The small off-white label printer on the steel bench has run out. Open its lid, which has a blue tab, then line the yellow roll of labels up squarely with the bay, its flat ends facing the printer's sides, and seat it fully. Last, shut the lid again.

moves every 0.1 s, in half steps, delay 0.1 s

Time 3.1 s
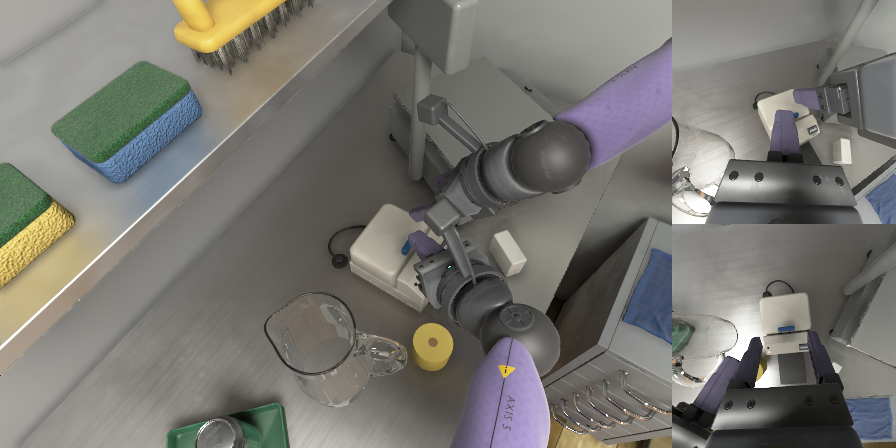C556 R514611330451579537559500581052e589555327 L509611316463542583591500540000e510574225

L502496493
R502498496
hold
R502500496
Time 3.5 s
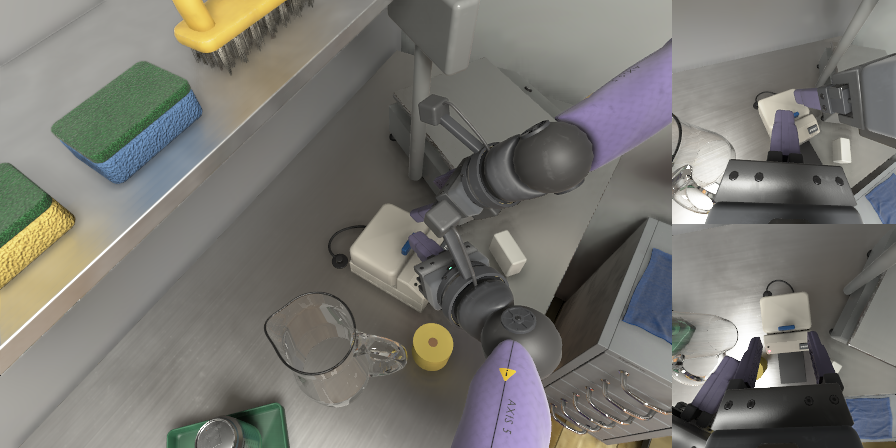C556 R514610330451579537559500581052e589555327 L509611315463542583591500541000e510574224

R502506496e500522500 L503506497e503526497
R502520496e504548502 L503520497e507566490
R502534496e504568502 L502534496e513594488
R502544496e504574502 L502546496e519604488
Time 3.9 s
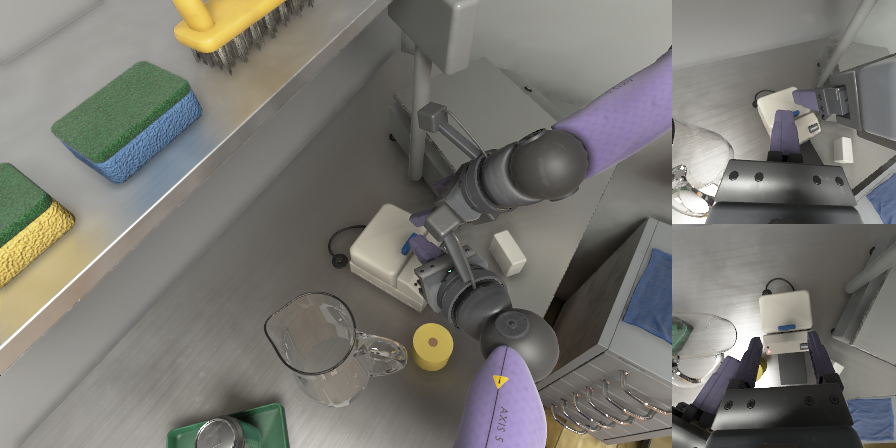C556 R514615329451579536559500581052e590564327 L509615315463543583591500540000e511586222

R502554496e503576500 L502554496e524604491
R501552499e501570499 L502550496e523590495
R501544499e500562500 L502544496e520576498
R502540496e500558500 L502540496e520570501
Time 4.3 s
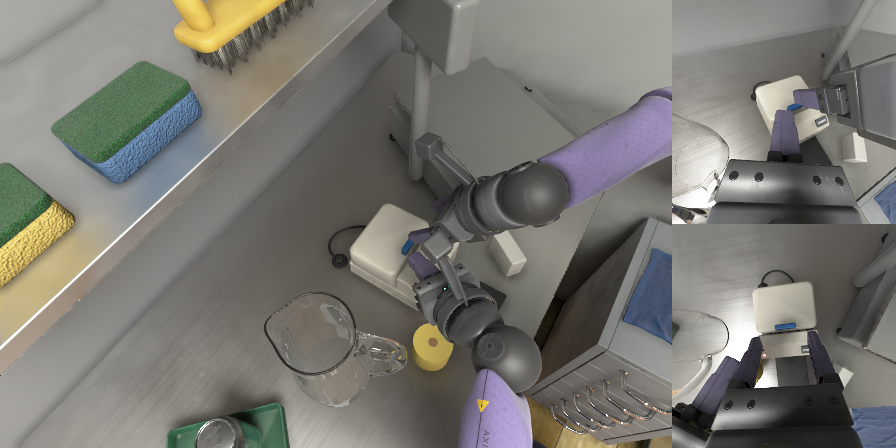C556 R514625330451579537559500581052e591576327 L509625315463543583591500540000e515602220

R502538496e500556500 L502538496e518566502
R502536496e500558500 L502536496e520564503
R502534496e501558499 L500534497e523564504
R500528497e501556499 L501528499e522562506
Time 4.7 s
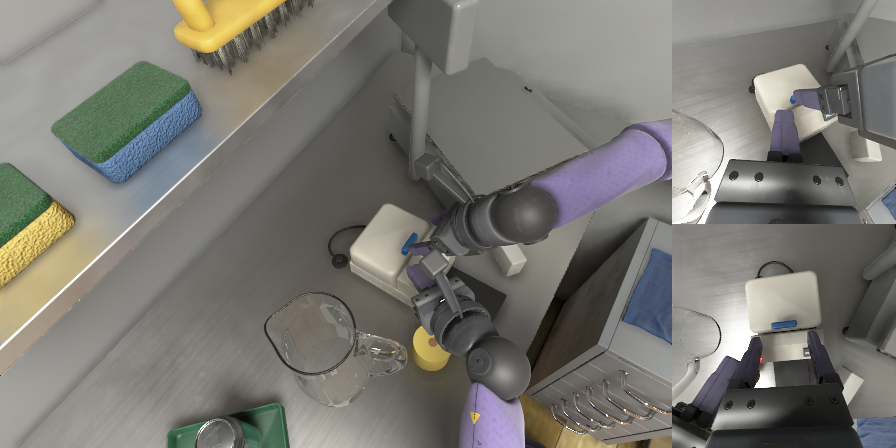C556 R514634329451579537559500581052e591589327 L509634315463543583591500540000e519618220

R500514497e499546499 L503514497e524550508
Re499524499 Le517524506
hold
hold
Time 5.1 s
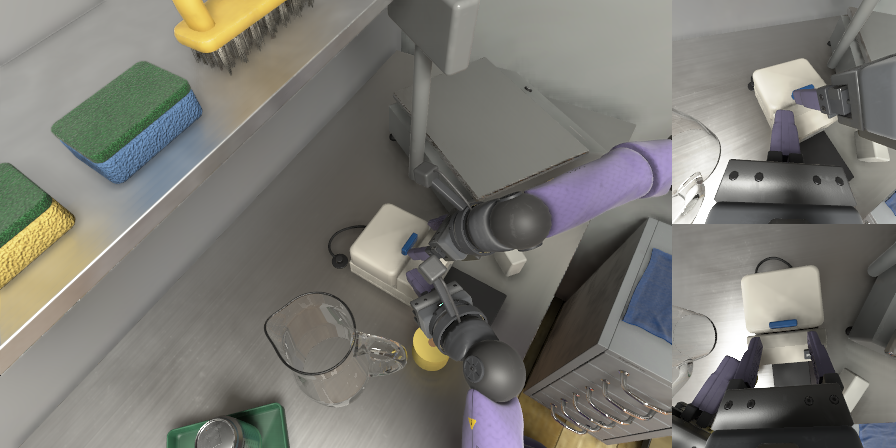C556 R514637330451579537559500581052e592598327 L509637315463542583592500540000e523628220

hold
R501502499 L500502497
R496510501 L497512506
R489518505499500501500 L494524514
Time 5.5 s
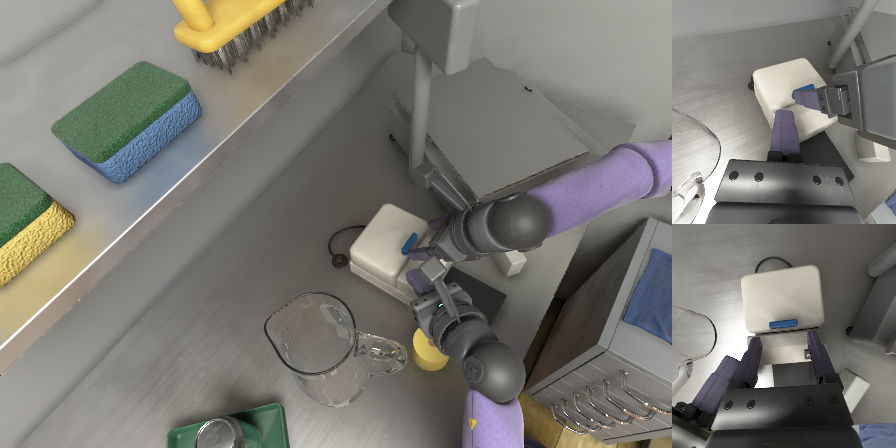C556 R514637330451579537559500581052e592598327 L509638315463542583591500540000e523628220

R486522508 L491530517
R487522507 L492530515
R489520505 L497526506
R489520505 L499530501
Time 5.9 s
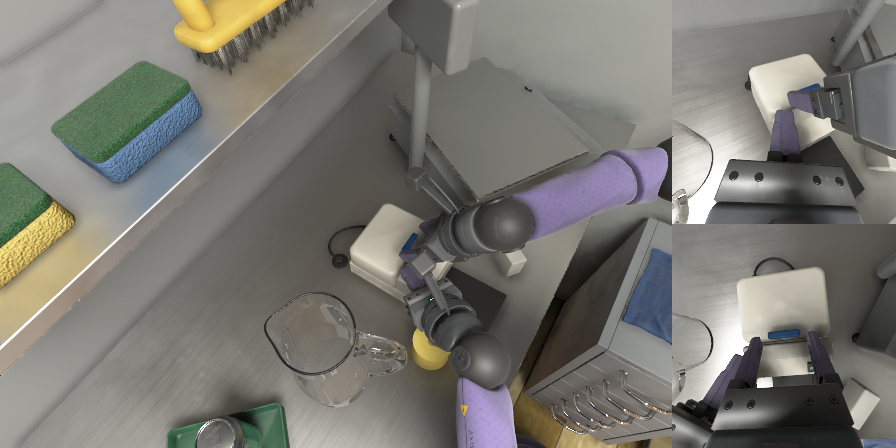C556 R511642332450579536559501581052e589600326 L507643319464544582592500540000e525627224

R490514507 L494528503508498503500
R493508504
L489514502
L489512502
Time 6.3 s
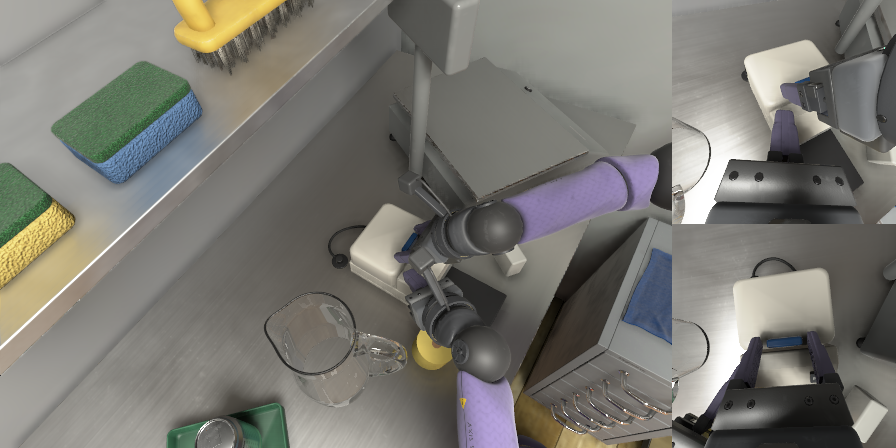C556 R509645333450579536559501581052e587602325 L508646319466551579592501540000e525626226

hold
hold
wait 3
R497498500
hold
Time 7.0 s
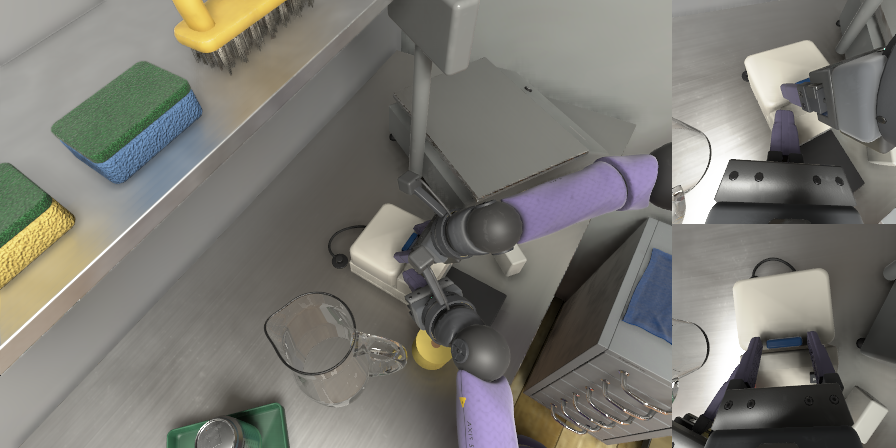C556 R509645333450579536559501581052e587602325 L508646319465551579592501540000e525626226

hold
hold
R500500497500498500492
hold
R501498499500500500492
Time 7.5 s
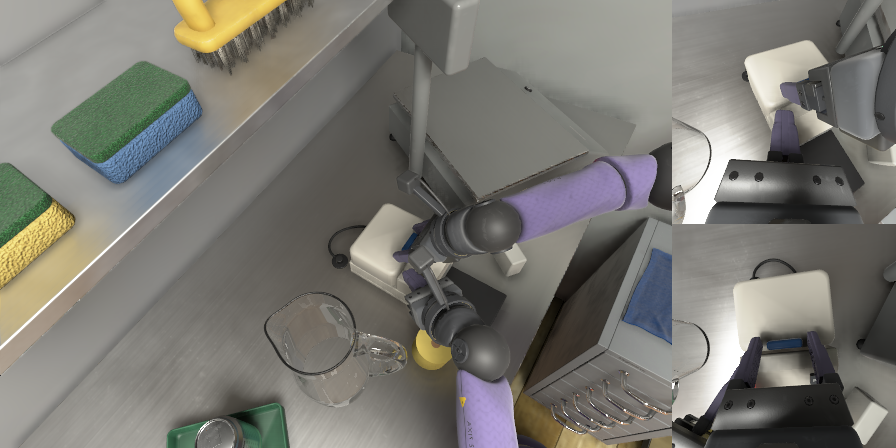C556 R509645333450579536559501581052e587602325 L508646319465551579592501540000e525626226

hold
R499500499501500499492
R499500499
R500498497500500500492
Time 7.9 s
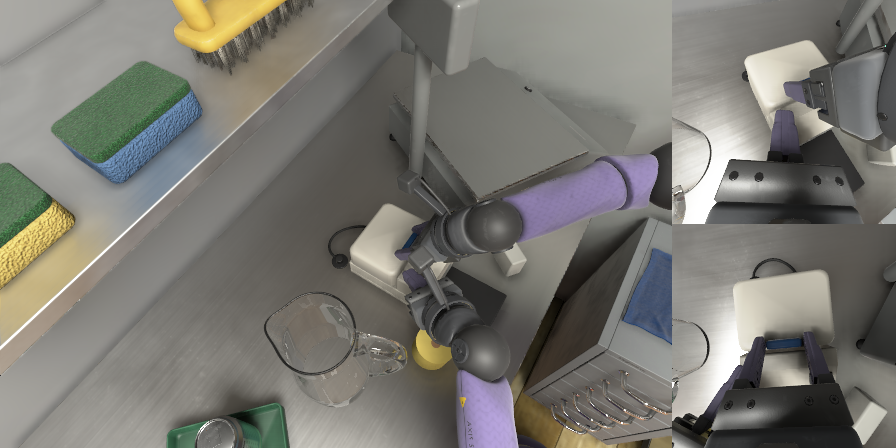C556 R509645333450579536559500581044e587602325 L508646319465551579592501540000e525626226

R500498497500500500492
hold
R500498497501500501492
hold
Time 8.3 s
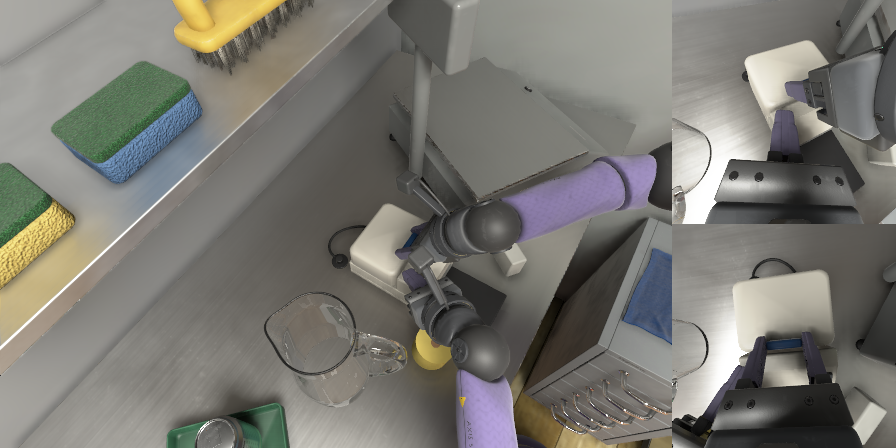C556 R509645333450579536559500581040e587602325 L508646319465551579592501540000e525626226

hold
R499496499499500499500
R496492501493500493500
R494488503492500488500
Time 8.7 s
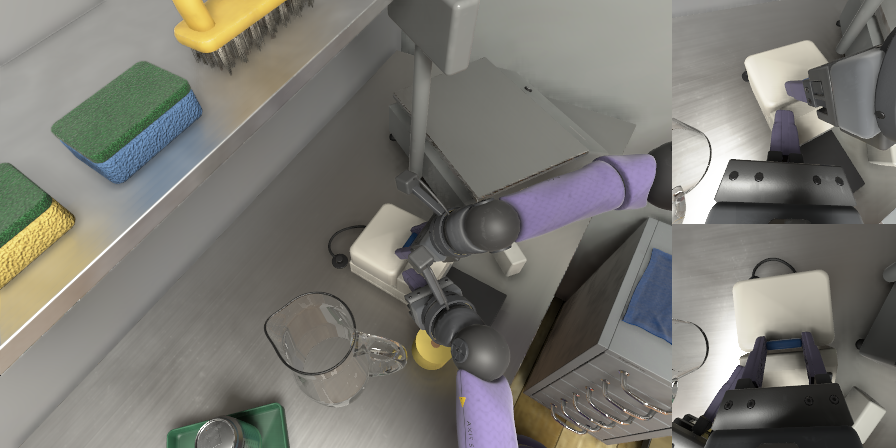C556 R509645333451580535558500581040e587602325 L508646319465551579592501540000e525626226

R493488504490502487500
R493488504490502487500
R493488504492502488500
R493490504493502490500
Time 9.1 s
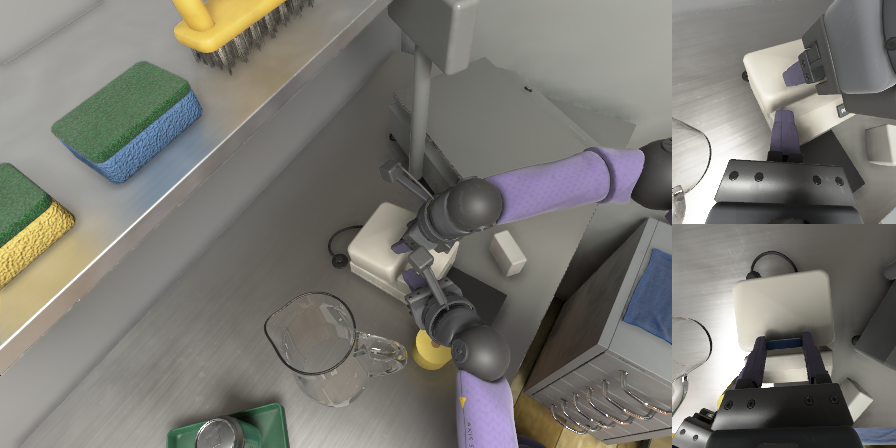C556 R507642334461588527558500581040e581600325 L508646319465551579592501540000e525626226

R496492501495502494500
R497496500
hold
hold
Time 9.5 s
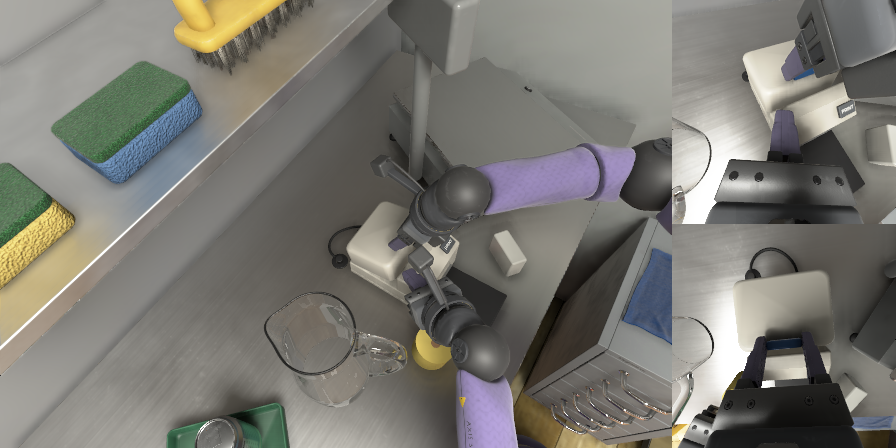C556 R506641335465590525559500581040e579600325 L508646319465551579592501540000e525626226

R489488505501500501507 L490502501
R478478512503500503500 L492490500
R467470520 L496474490
R465472522504500507500 L506464475
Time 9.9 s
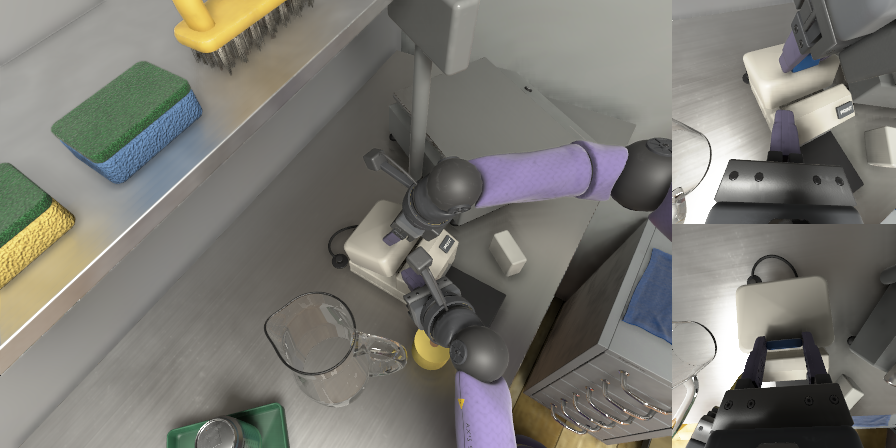C556 R503639337465590525559500581040e576599324 L507644319465548580592500540000e525626225

R464478523505500506500 L517462457510498505500
R462484524 L520468448504494499500
R461490526503498506500 L515482458497488491500
R460494527505500506500 L509496475490484487500
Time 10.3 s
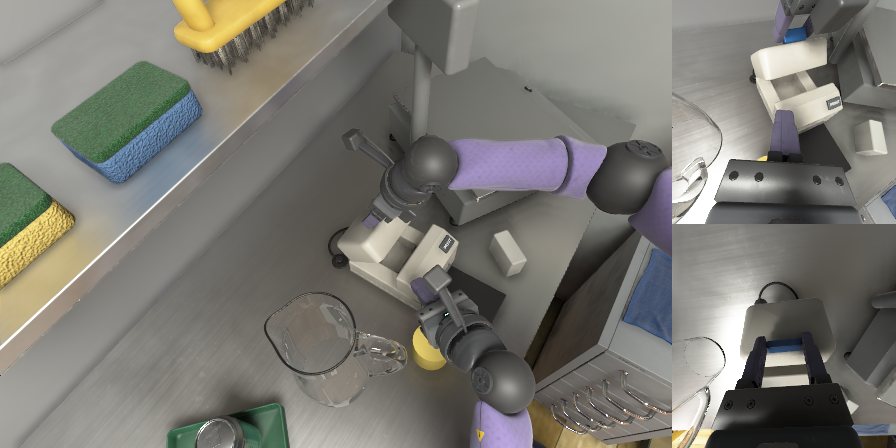C556 R495634343463589526559501581040e569598322 L510638310462545581590498543000e524630218

R457500527504500507500 L508504485488482484500
R458506526 L506508486486480483500
R462510524504500504500 L505508485486480483500
R467514520 L506506486488484484500
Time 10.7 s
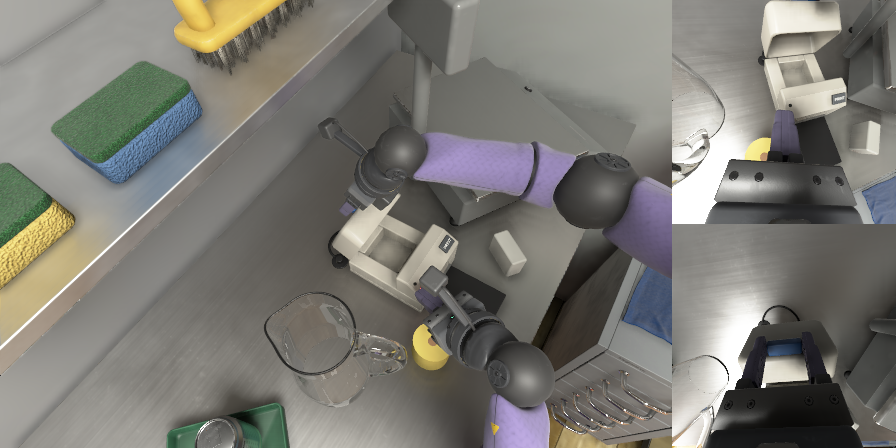C556 R486634350461588528559501581040e559596317 L512639307458557570582492556000e527631221

R480510511 L505504490493490490500
R493504501 L503500494499494496500e497492508
R502500496503500503500 L502498496499498499500
hold
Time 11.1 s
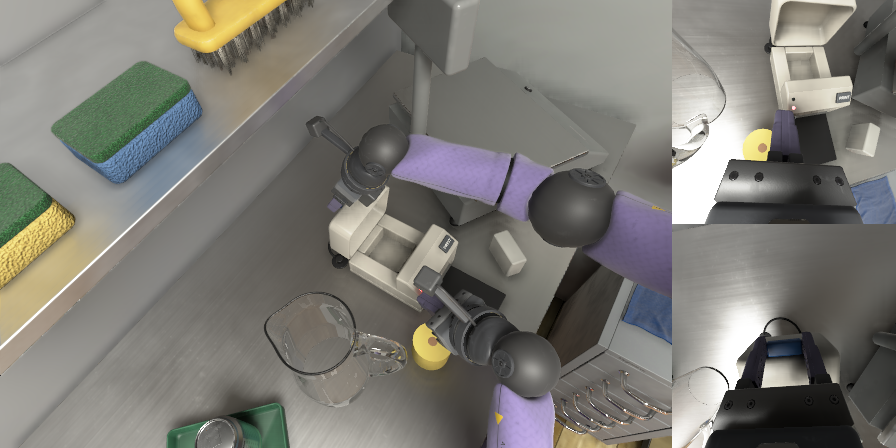C556 R482636353460587529559500581040e551594311 L512640306457563564578490562000e528630223

hold
hold
R503500494501500501528 L503502492497492494540
R504498493 L506506489490486487540
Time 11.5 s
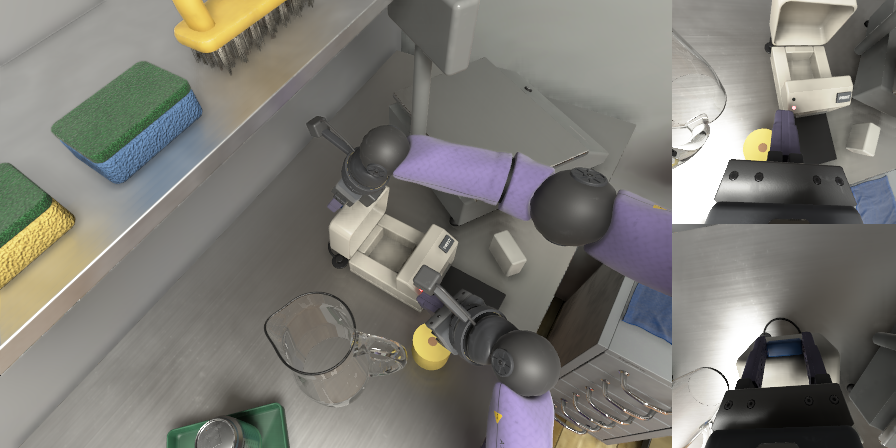C556 R482636353460587529559500581040e551594311 L512640306457564564577490563000e528630223

R509484492 L507506487486482483540
R519466488 L509506486485478481540
R536448477496500504500 L510508485485478481540
R553440466493500507500 L509508483485478481533e504482524
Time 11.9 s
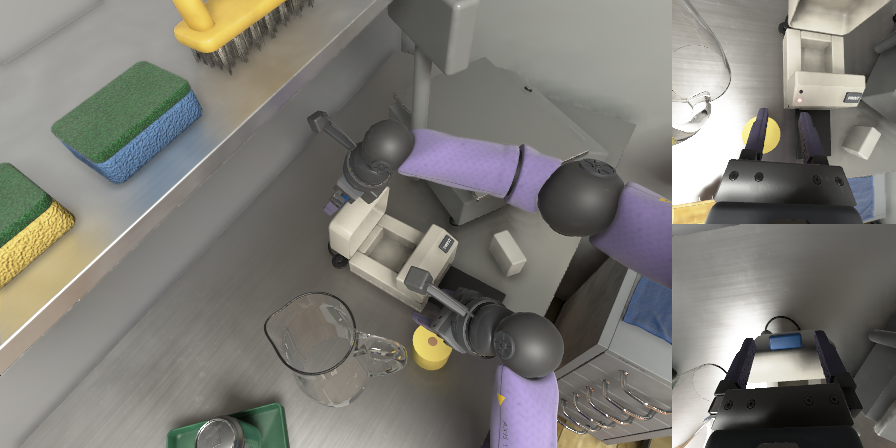C556 R484631351459587529559501581068e554594314 L513642304458576550565487575042e530628228

R574452456486498511500e589496548 L509508483485478478500e494474522
R588468448478496512500 L509506483485476478500e491472522
R594474445474496513500 L508506482485476481500e492472521
R594474445474498513500 L506506483485478481500e492472521
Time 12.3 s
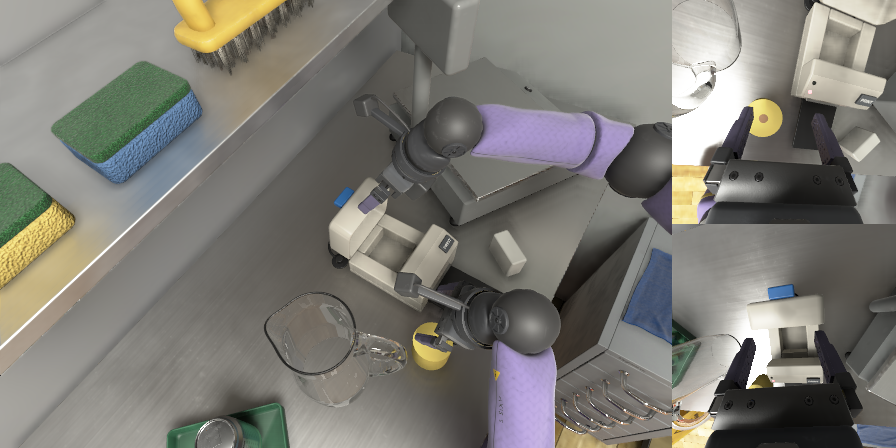C556 R500622342451586518557515581068e575594325 L515644301463587533549488586068e530624232

R594476445475496515500 L506506483485478478500e492472518
R594476445475496515500 L506508480485478478500e494474517
R594474445474496513500 L506508480484478480500e494472517
R589474449474496513500 L506506480485478481500e494472517
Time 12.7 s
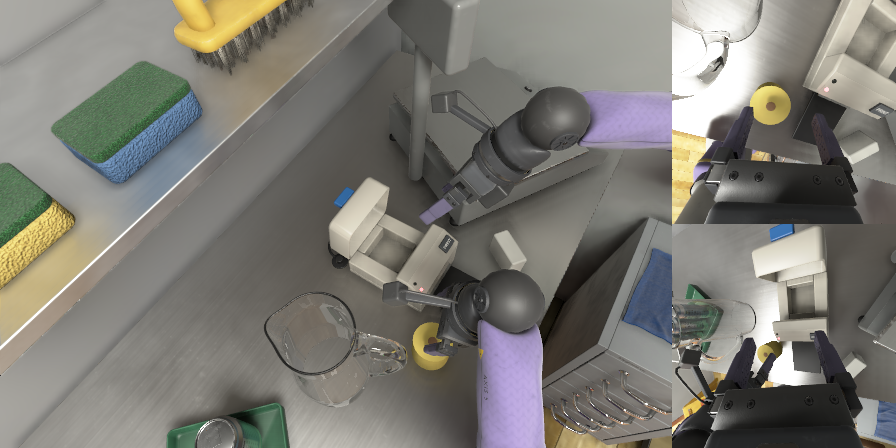C556 R521617331442581502552535578068e600590327 L516646298473595517532492594068e529619236

R575478457478498512500 L505506479486478480500e494474514
R556482466484498509500 L503506480488480481500e494476511
R532488478490498507500 L502504487492488488500e495480510
R513494490 L502500493496494496500e497486506
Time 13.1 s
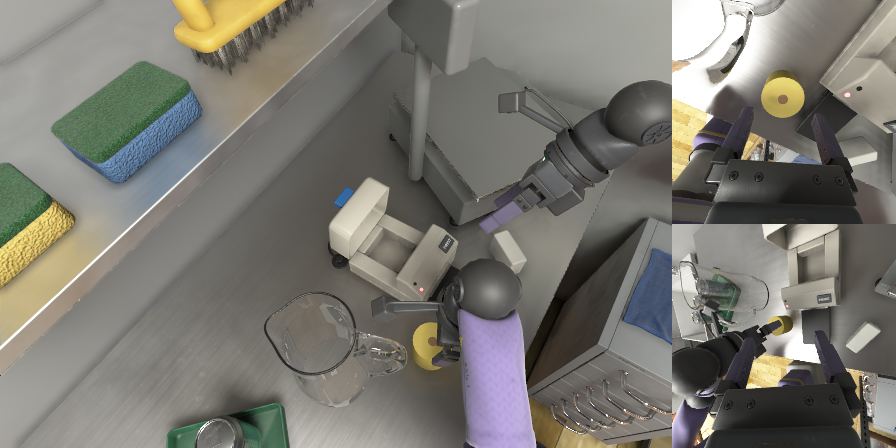C556 R535613322435575490547550572068e622579319 L517647294486599503516499599068e527613238

hold
hold
R502498496 L502498496
hold
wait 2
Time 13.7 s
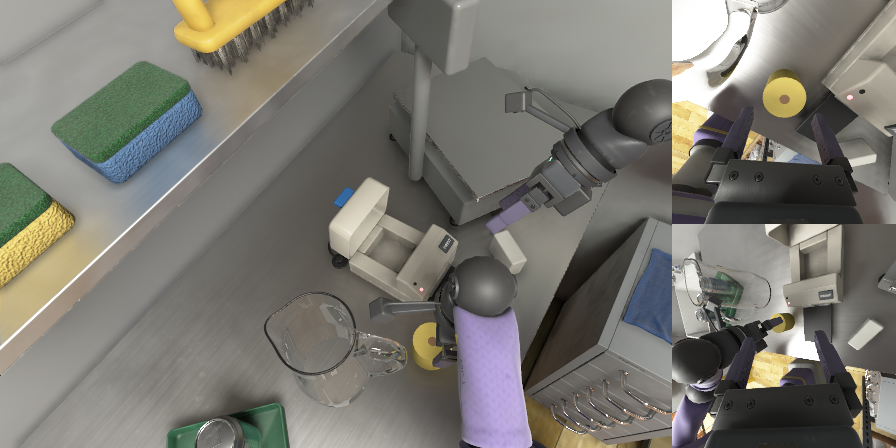C556 R536613322435575489547551572068e622579318 L517647294486599502515500599068e526613238

R502498496
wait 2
L500512497
L497528500e499494501
R502500496 L496540498e494494500
L494544497e497498500
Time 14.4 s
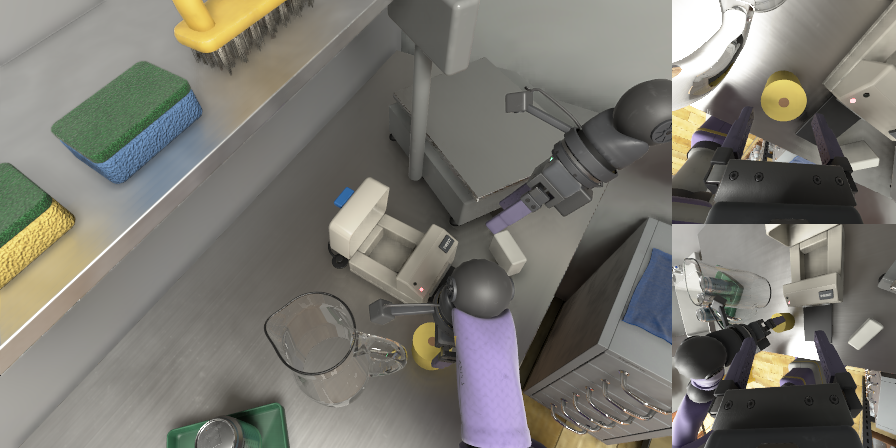C556 R536612322435575489547551572068e622579318 L517650295486599502515500599068e526613238

R502498496 L494544497e506502503
L494538497
L499524496
L502510496
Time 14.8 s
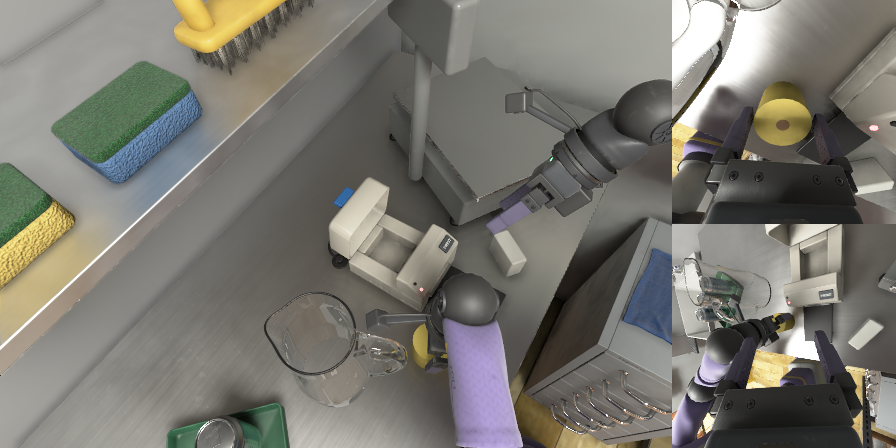C556 R536613322435575489547551572068e623579318 L515660295486599502515500599068e526614238

hold
hold
hold
L500498494500500500493
hold
